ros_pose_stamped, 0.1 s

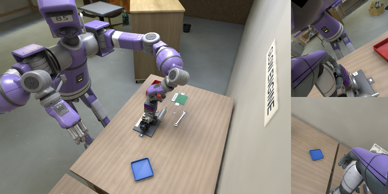R 428 -273 262, 0 0 -100, 100 -1 0, 69, tips 15 5 125, 21 89 125, 4 89 126, -12 89 122. L 506 125 158, 0 -1 -100, 96 28 0, 0, tips 18 -36 106, 21 -56 109, 7 -45 63, -10 -43 55. Base. Camera 876 -425 796, -46 58 -68, 79 61 -1
right_pose: {position: {x: 0.4280, y: -0.2726, z: 0.2616}, orientation: {x: -0.709, y: -0.705, z: 0.001, w: 0.001}}
right_gripper: {position: 0.0689}
right_thumb: {thumb_x: 0.0152, thumb_y: 0.0049, thumb_z: 0.1245}
right_index: {index_x: 0.0213, index_y: 0.0888, index_z: 0.1254}
right_middle: {middle_x: 0.0043, middle_y: 0.0888, middle_z: 0.1255}
right_ring: {ring_x: -0.0124, ring_y: 0.0889, ring_z: 0.1221}
left_pose: {position: {x: 0.5055, y: 0.1251, z: 0.1576}, orientation: {x: 0.601, y: 0.799, z: -0.003, w: 0.001}}
left_gripper: {position: 0.0000}
left_thumb: {thumb_x: 0.0181, thumb_y: -0.0358, thumb_z: 0.1063}
left_index: {index_x: 0.0211, index_y: -0.0559, index_z: 0.1086}
left_middle: {middle_x: 0.0067, middle_y: -0.0445, middle_z: 0.0630}
left_ring: {ring_x: -0.0101, ring_y: -0.0428, ring_z: 0.0554}
base: {forward: 0.0000, left: 0.0000, turn_left: 0.000}

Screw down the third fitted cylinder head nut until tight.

right_pose: {position: {x: 0.4282, y: -0.2727, z: 0.2616}, orientation: {x: -0.709, y: -0.705, z: 0.001, w: 0.002}}
right_gripper: {position: 0.0691}
right_thumb: {thumb_x: 0.0154, thumb_y: 0.0051, thumb_z: 0.1245}
right_index: {index_x: 0.0213, index_y: 0.0887, index_z: 0.1254}
right_middle: {middle_x: 0.0043, middle_y: 0.0887, middle_z: 0.1255}
right_ring: {ring_x: -0.0123, ring_y: 0.0883, ring_z: 0.1221}
left_pose: {position: {x: 0.5072, y: 0.1263, z: 0.1575}, orientation: {x: 0.569, y: 0.822, z: 0.003, w: -0.001}}
left_gripper: {position: 0.0018}
left_thumb: {thumb_x: 0.0181, thumb_y: -0.0338, thumb_z: 0.1063}
left_index: {index_x: 0.0211, index_y: -0.0579, index_z: 0.1086}
left_middle: {middle_x: 0.0067, middle_y: -0.0446, middle_z: 0.0629}
left_ring: {ring_x: -0.0101, ring_y: -0.0429, ring_z: 0.0553}
base: {forward: 0.0000, left: 0.0002, turn_left: 0.000}
